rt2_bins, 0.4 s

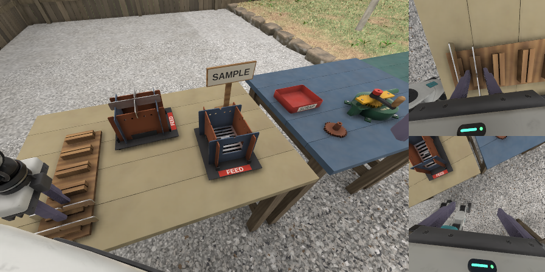R 394 -286 1170, 0 0 -100, 0 -100 0, 128. L 214 466 838, 0 0 -100, 84 55 0, 40. Head 15 48. Camera 146 20 1353, 65 17 -74, 26 -97 0

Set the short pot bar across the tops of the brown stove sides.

0 128 128 128 128 128 128 0 128 128 128 128 128 128 255 128 128
